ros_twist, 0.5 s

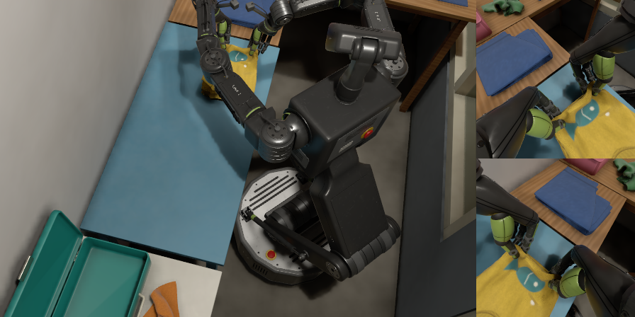R 480 -46 874, -16 53 -83, 73 -50 -46, 3, tips 13 35 125, 22 51 126, 5 54 126, -12 45 121, -28 49 110. L 554 20 874, -49 24 -84, -38 81 45, 2, tips 19 -35 125, 21 -53 126, 4 -51 124, -13 -47 121, -28 -49 109. Base. Camera -374 745 2234, 34 -32 -89, -58 -81 7

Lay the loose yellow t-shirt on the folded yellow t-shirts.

right_twist: {linear: {x: 0.005, y: -0.007, z: -0.007}, angular: {x: 0.00, y: 0.01, z: 0.00}}
right_gripper: {position: 0.000}
right_thumb: {thumb_x: 0.000, thumb_y: 0.000, thumb_z: 0.000}
right_index: {index_x: 0.000, index_y: 0.000, index_z: 0.000}
right_middle: {middle_x: 0.000, middle_y: 0.000, middle_z: 0.000}
right_ring: {ring_x: 0.000, ring_y: 0.000, ring_z: 0.000}
right_little: {little_x: 0.000, little_y: 0.000, little_z: 0.000}
left_twist: {linear: {x: 0.006, y: -0.006, z: -0.007}, angular: {x: 0.00, y: 0.01, z: 0.00}}
left_gripper: {position: 0.000}
left_thumb: {thumb_x: 0.000, thumb_y: 0.000, thumb_z: 0.000}
left_index: {index_x: 0.000, index_y: 0.000, index_z: 0.000}
left_middle: {middle_x: 0.000, middle_y: 0.000, middle_z: 0.000}
left_ring: {ring_x: 0.000, ring_y: 0.000, ring_z: 0.000}
left_little: {little_x: 0.000, little_y: 0.000, little_z: 0.000}
cmd_vel: {linear: {x: 0.000, y: 0.000}, angular: {z: 0.000}}
